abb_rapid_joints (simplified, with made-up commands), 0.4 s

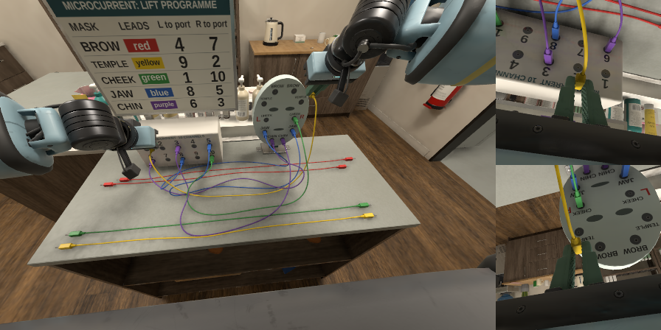R joints 140 44 -105 101 -103 69 -120, 612 -230 286, 65 0 -76, -1 100 0, 11. L joints 126 51 -108 114 57 -65 74, 580 243 155, 65 1 -76, -1 100 0, 11. Torso joints 455. Base. Camera 163 -8 486, 68 -7 -73, -10 -100 0
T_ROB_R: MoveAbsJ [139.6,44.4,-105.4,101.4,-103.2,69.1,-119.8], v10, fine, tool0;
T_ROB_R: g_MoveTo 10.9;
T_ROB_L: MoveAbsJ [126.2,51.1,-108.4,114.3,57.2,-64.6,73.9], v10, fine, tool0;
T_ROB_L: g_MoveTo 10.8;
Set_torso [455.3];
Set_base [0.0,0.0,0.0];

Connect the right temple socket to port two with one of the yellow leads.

T_ROB_R: MoveAbsJ [137.0,44.7,-106.8,102.2,-106.5,66.6,-117.8], v80, fine, tool0;
T_ROB_R: g_MoveTo 0.0;
T_ROB_L: MoveAbsJ [122.5,50.7,-109.2,113.4,53.0,-62.7,75.8], v80, fine, tool0;
T_ROB_L: g_MoveTo 0.0;
